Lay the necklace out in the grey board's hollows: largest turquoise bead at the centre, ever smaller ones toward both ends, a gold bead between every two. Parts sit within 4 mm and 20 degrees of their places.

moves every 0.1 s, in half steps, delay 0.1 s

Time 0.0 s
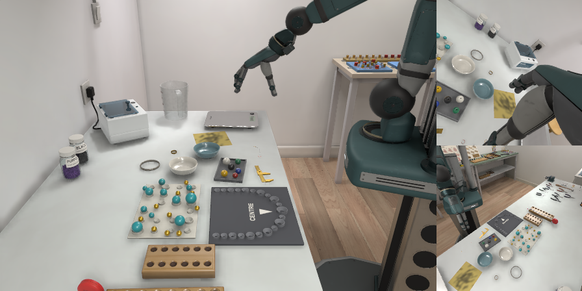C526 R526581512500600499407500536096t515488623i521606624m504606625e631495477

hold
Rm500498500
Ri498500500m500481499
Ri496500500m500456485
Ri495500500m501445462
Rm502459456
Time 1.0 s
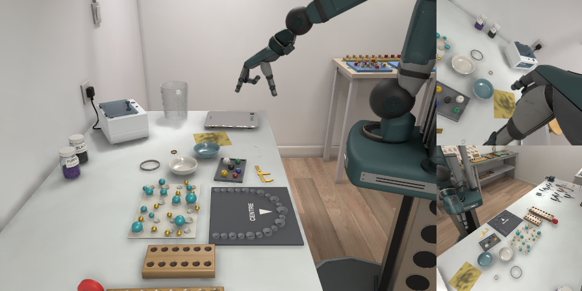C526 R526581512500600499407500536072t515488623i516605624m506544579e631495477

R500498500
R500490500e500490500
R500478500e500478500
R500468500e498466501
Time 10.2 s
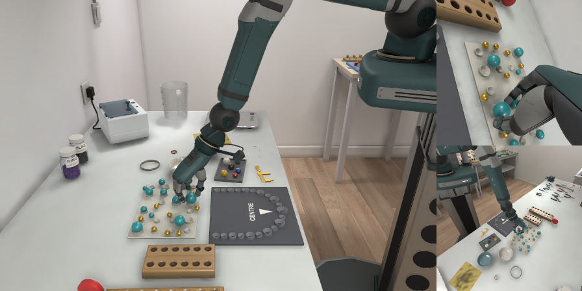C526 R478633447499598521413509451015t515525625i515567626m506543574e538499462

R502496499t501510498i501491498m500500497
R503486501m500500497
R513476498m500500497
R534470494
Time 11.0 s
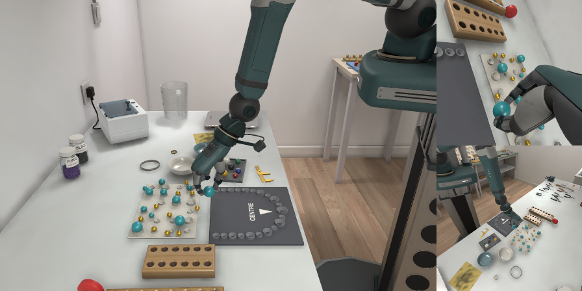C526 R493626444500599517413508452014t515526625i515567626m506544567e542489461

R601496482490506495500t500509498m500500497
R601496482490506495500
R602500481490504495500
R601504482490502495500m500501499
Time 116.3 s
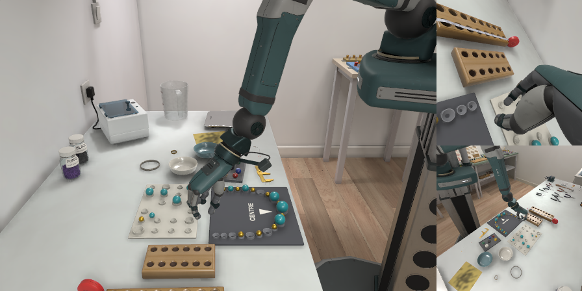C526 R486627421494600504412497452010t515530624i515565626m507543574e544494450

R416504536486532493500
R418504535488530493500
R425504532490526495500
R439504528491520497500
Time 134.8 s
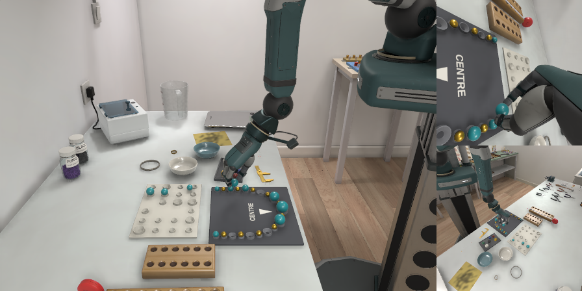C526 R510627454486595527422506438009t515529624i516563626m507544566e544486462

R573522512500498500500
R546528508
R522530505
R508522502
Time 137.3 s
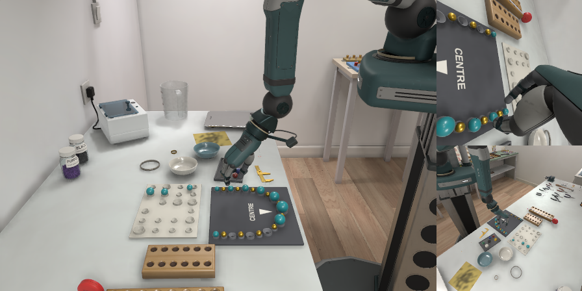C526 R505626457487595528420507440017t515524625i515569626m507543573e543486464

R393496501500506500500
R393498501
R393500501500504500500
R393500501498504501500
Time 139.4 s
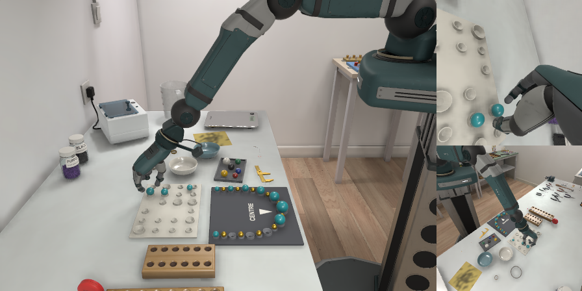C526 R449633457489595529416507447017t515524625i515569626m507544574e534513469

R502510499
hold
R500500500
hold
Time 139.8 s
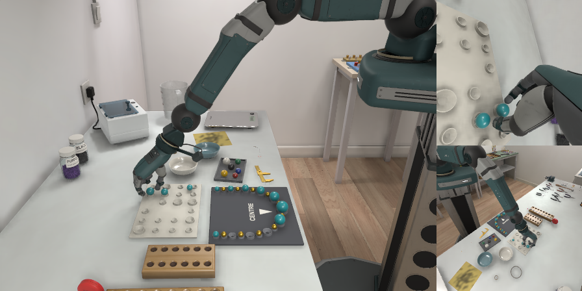C526 R449635457489595529416506447017t515524625i515569626m507544574e533515469

hold
Rt500507500i500494500
hold
Rt500507500i500494500
Rt500502499i500498499
Rt500505498i500494498m500500499
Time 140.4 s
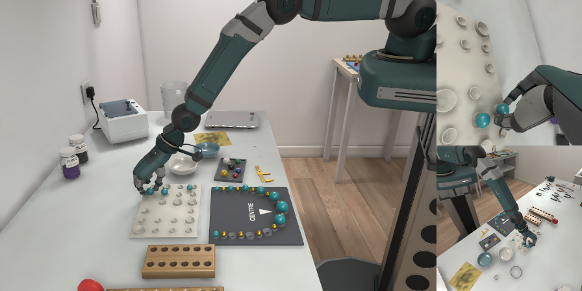C526 R449635457489595529416506447010t515529625i515565626m507544574e533515469

Rt500508498i501492498m500500497
R500494500
R502484499m500500497
R514476493500498500500m500500497
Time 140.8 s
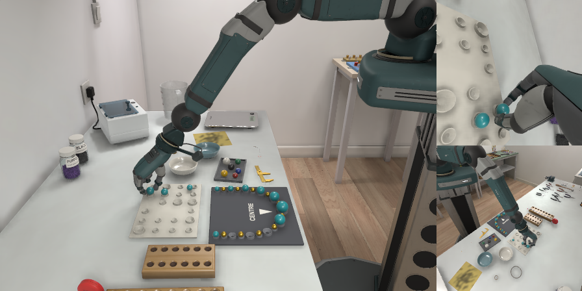C526 R449634457489595529416506447009t515530625i515563626m507544571e534515469

R536472481502494499500m500500497
R557472470503490498500
R578478459502486496500m500500497
R590486451504484495500
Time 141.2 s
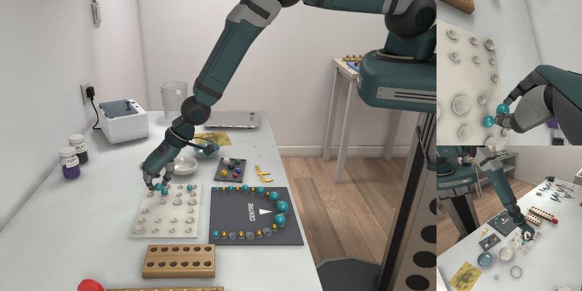C526 R458628452488595529419508442009t515530625i515564626m507544568e536505467

R593492449504482495500
R595494448506480494500m500500498
R595496448506478494500
R595498448506478494500
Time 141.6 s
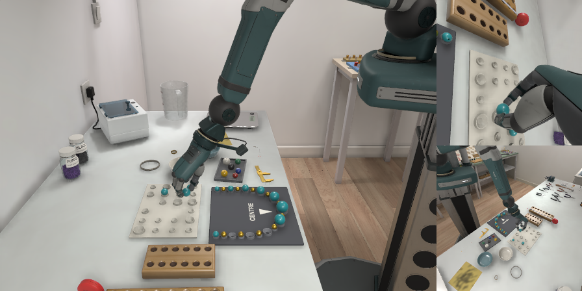C526 R478626441487594531428512432009t515530625i515564626m507544565e541494460

R594500446506478494500
R595502445504476495500
R596502446505476497500
R596504446505474497500
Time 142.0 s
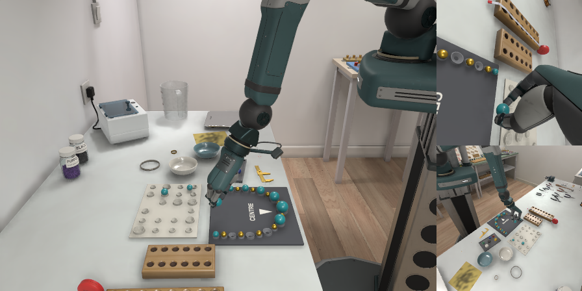C526 R499626430484593532442517421009t515530625i515564626m507544565e546488451

R596506446507474496500
R590510448505474497500
R584516452503476498500
R567524463503482498500
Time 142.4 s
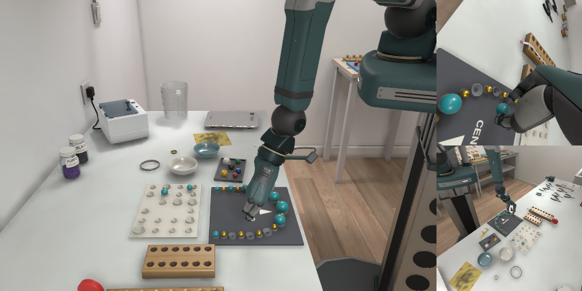C526 R519628419479592532459522411009t515530625i515564626m507544565e553486441

R540528476501490497500
R520526487501496497500
R508518495500498500500
R503510498
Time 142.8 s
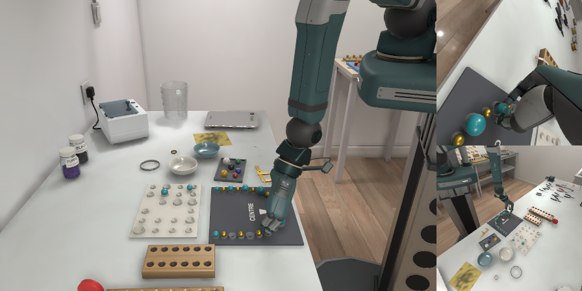C526 R526633415478592532466523409009t515530625i515564626m507544565e555490434

hold
hold
hold
Rt500503499i500497499
Rt501500500i500499500
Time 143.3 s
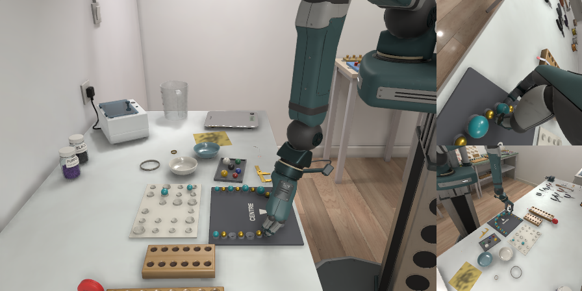C526 R527634415477592531466523409009t515530625i515564626m507544565e555491434

Rt500498500i500502500
Rt500496500i500504500
Rt500496500i500505500
Rt500496500i500503500m500500501
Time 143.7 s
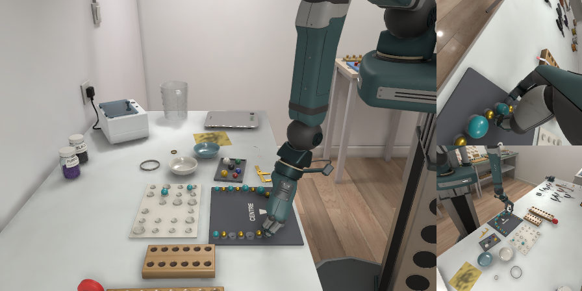C526 R527634415477592531466523409014t515527625i515567626m507544565e555491434

Rt500499500i500501500m500499505
Ri500499500m500500506
R500494500m499500506
R498484501m499500505
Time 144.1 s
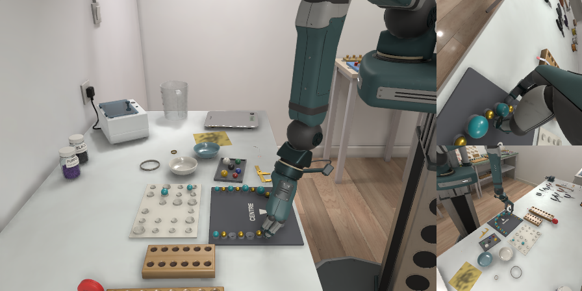C526 R527634415477592531466523409016t515525625i515568626m507543570e555491434

R487476509500504500500m500500502
R467470522500512500500m500500502
R442472536497518499500
R422480549495524503500
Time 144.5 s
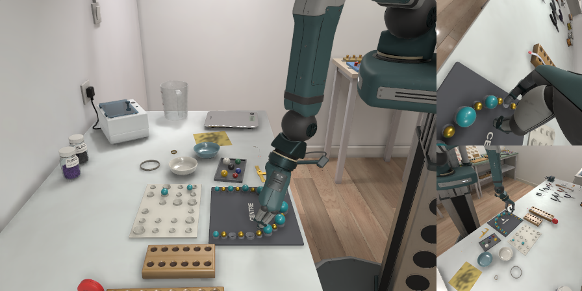C526 R522629418479592532461522411016t515525625i515568626m506543573e555487437

R410488556495528503500
R406494561495530503500
R405496562493528504500
R405496562493528504500
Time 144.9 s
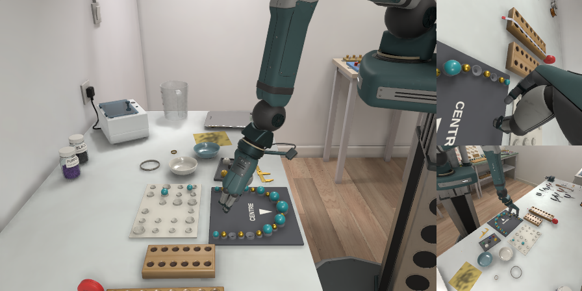C526 R502627430484593532442518420016t515525625i515568626m506543574e549487448

R407498563493526504500
R406500561493526507500
R406502561494524506500
R408502560494522506500
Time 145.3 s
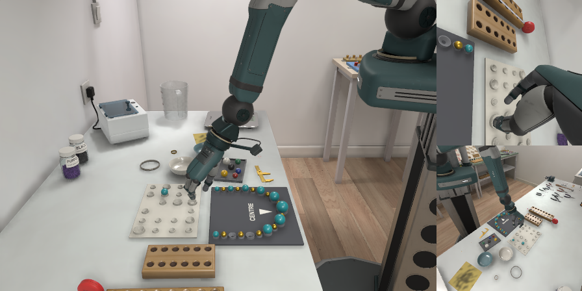C526 R482626442487595530427511433016t515525625i515568626m506543574e542491458

R416502555496518505500
R429502549496516505500
R446504538498512504500
R464504526499506503500
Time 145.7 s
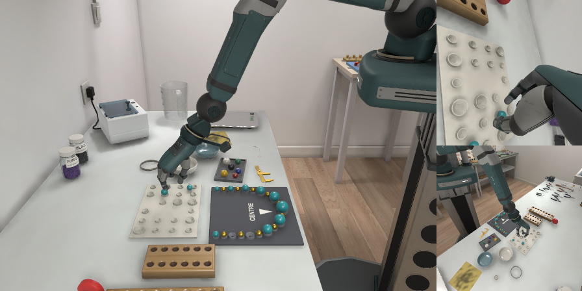C526 R465627453489595528418507443016t515525625i515568626m506543574e538498466

R480500513
hold
hold
hold
hold
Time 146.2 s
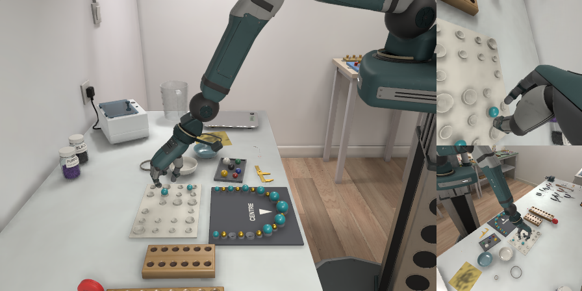C526 R461627456488595529417507445016t515525625i515568626m506543574e537501468

R495504503500502500500
R492510505
R492520505500502500500
R492528505
R496530505
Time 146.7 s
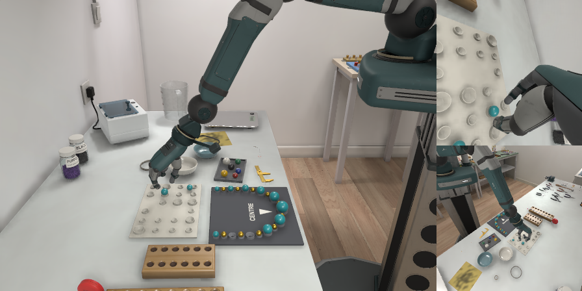C526 R459630456489595529416507446016t515525625i515568626m506543574e536503468

R498522501
R500514500
R500508500
hold
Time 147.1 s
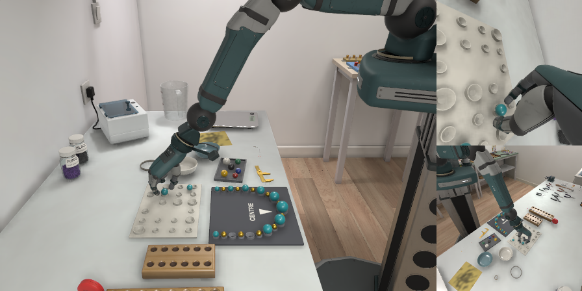C526 R459635457489595529416507446016t515525625i515568626m506543574e535508468

R500502500
hold
hold
Rt500507500i500493500
hold
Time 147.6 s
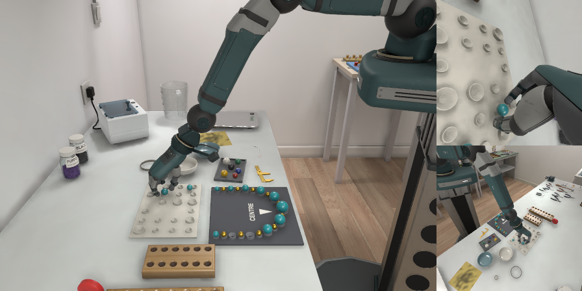C526 R459635457489595529416507446016t515525625i515568626m506543574e534509468

Rt500507499i500493499
Rt500506499
Rt500504499i501494499
Rt500507498i501492498m500500497
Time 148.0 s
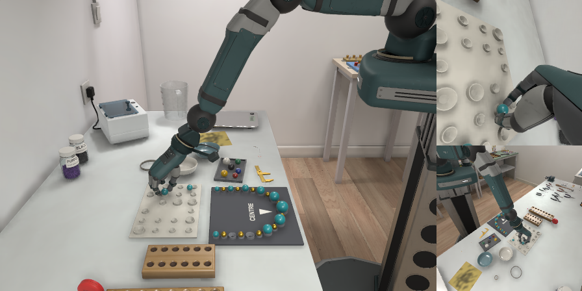C526 R459635457489595529416507446007t515531625i515563626m506543574e534509468

R500498500
R502490499i501492498m500500497
R505480497t501507498m500500497
R519472485500498500500
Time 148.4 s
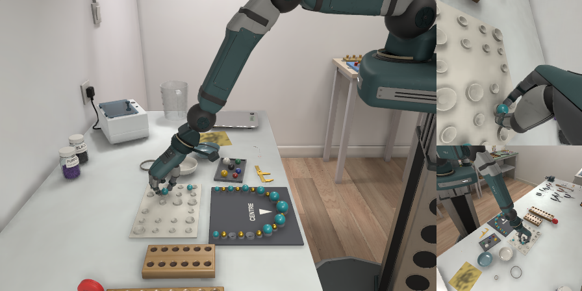C526 R459635457489595529416507446007t515531625i515562626m506543571e535508468

R535468473500494500500m500500497
R555472457500490500500
R573480443500486500500m500500497
R579488439500486500500
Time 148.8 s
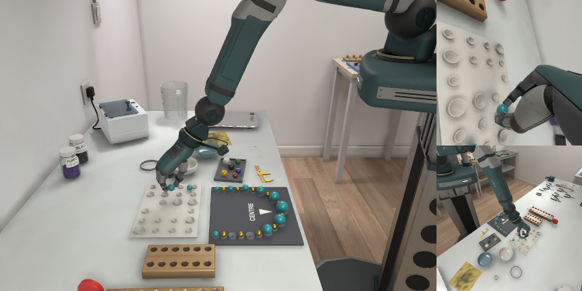C526 R466628451487595528419506442007t515531624i515561626m506544568e537499465

R583494436499484498500
R582498435499482498500
R580498433500482500500
R583500434500482500500
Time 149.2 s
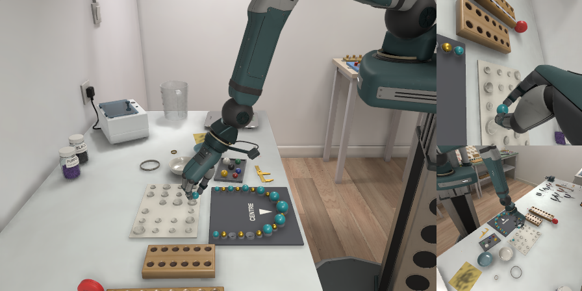C526 R484627438484595526426506433007t515531624i515561626m506544566e542492457

R583502434499480498500
R583506434501480497500
R582508435500480500500
R573514440500480500500
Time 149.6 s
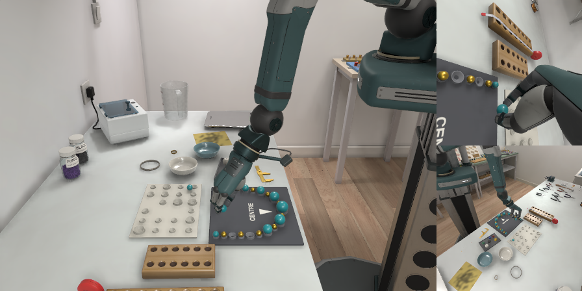C526 R502627424480595524437507423007t515531624i515562626m506544566e548489446

R563520450499484498500
R542526465499490498500
R523528480500494500500
R511522491
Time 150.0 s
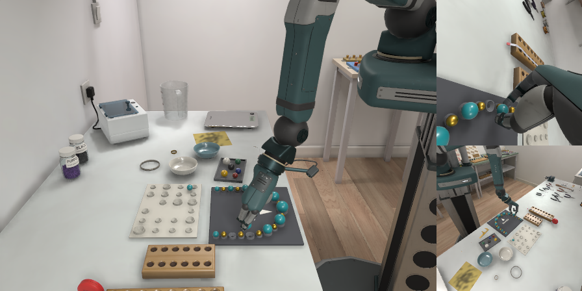C526 R515631413478595521447506416007t515531624i515561626m506544566e552492438

R505514497
R501506497500500500500
hold
hold
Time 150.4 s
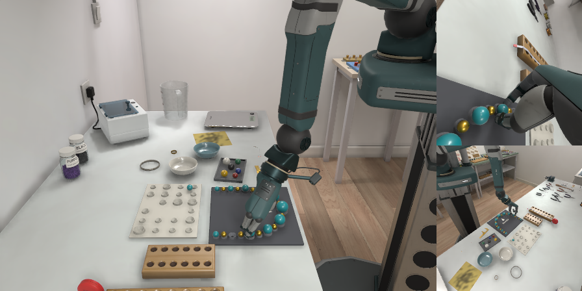C526 R516635412477595521448506415007t515531624i515561626m506544566e552495436

hold
Rt500503499i500496499
Rt500499500i500499500
Rt500498500i500502500
Rt500496500i499504500
Rt500496500i499505500
Rt500498500i500505500m500500501
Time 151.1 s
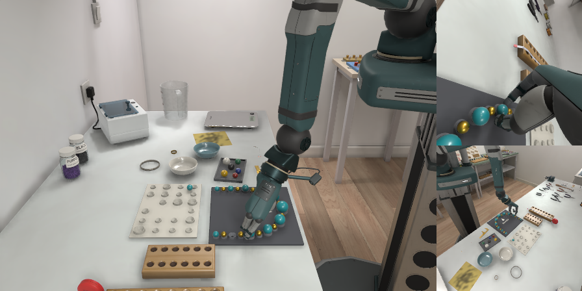C526 R516635412477595521448506415012t515528625i515564626m506544566e552495436

Ri500502500m500501503
Rt500501500m500501504
R501494502i500499499m500501504
R499486503m500501503
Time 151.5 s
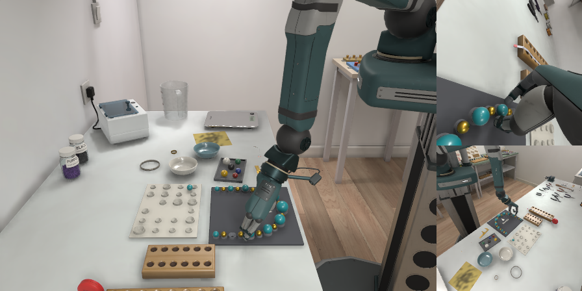C526 R516635412477595521448506415015t515527625i515568626m507544569e552495436

R492476510500504500500m500500502
R481468522499510498500m500500502
R468470542498518497500
R451478561497526495500m500500502
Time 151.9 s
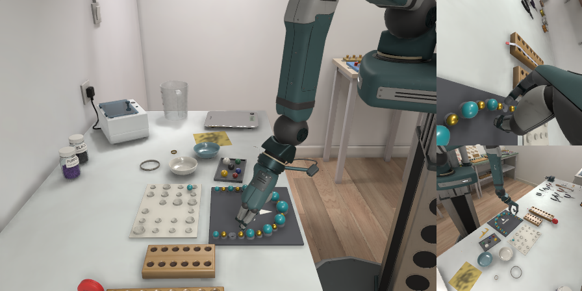C526 R513629416479595521444506418014t515527625i515567625m507544572e552490439

R443488571494532494500
R440494573493534493500
R442496576493534493500m500499501
R442498576494534494500
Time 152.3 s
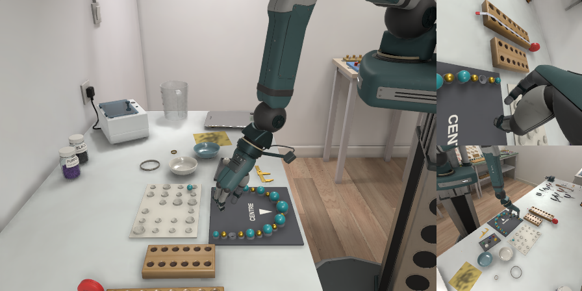C526 R500627432491597520424506436014t515527625i515567625m507544574e546488452

R444500575494532494500
R442500576492532495500
R441500577492534495500
R440502580492532495500
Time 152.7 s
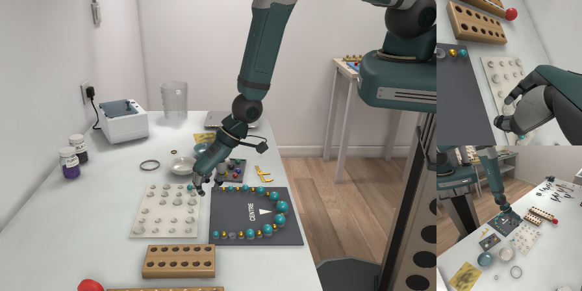C526 R489627446499599517412507453013t515527625i515567625m507543574e543489460

R445504577495528496500
R453506564496522498500
R465504549497516499500
R479502533497512499500
